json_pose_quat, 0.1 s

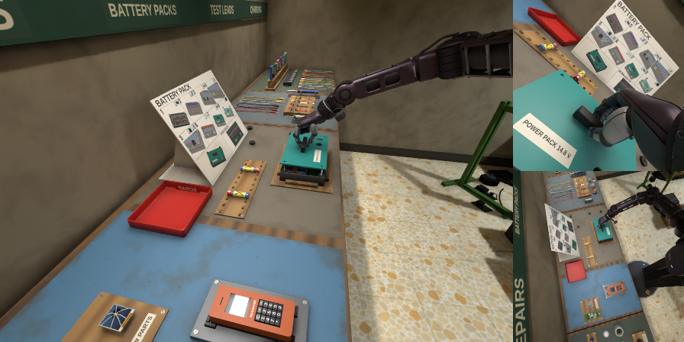R 519 -399 887, 4 1 -100, 97 24 4, 9, tips 13 29 104, 19 51 105, 5 51 105, -8 35 47, -18 35 43. Base. Camera 302 339 1266, 40 -74 -54, -88 -47 -1
{"arm": {"position": [0.519, -0.399, 0.887], "rotation": [0.013, 0.617, 0.787, 0.016], "gripper": 0.009, "thumb": [0.013, 0.029, 0.104], "index": [0.019, 0.051, 0.105], "middle": [0.005, 0.051, 0.105], "ring": [-0.008, 0.035, 0.047], "little": [-0.018, 0.035, 0.043]}, "base": [0.000, 0.000, 0.000]}

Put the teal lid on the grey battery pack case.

{"arm": {"position": [0.518, -0.398, 0.883], "rotation": [0.017, 0.613, 0.790, 0.012], "gripper": 0.000, "thumb": [0.015, 0.046, 0.096], "index": [0.019, 0.041, 0.101], "middle": [0.005, 0.042, 0.100]}}
